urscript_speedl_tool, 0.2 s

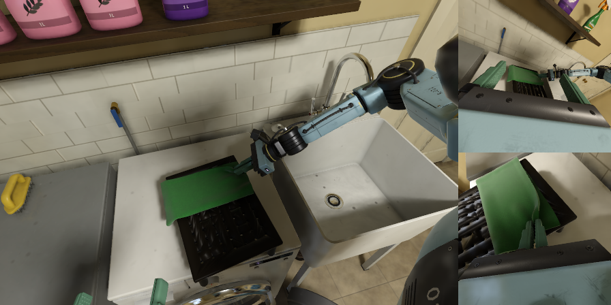R 3 635 494, -79 62 -2, -3 -1 100, 6. L -161 353 66, -4 13 99, 96 -28 7, 110. Camera 1611, -3 74 67, 100 5 0

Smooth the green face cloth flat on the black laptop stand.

speedl(in_tool([0.002, -0.002, -0.002, 0.00, 0.00, 0.00]), a=5) # right
rq_move(255) # right
speedl(in_tool([0.000, 0.000, 0.000, 0.00, 0.00, 0.00]), a=5) # left
rq_move(0) # left
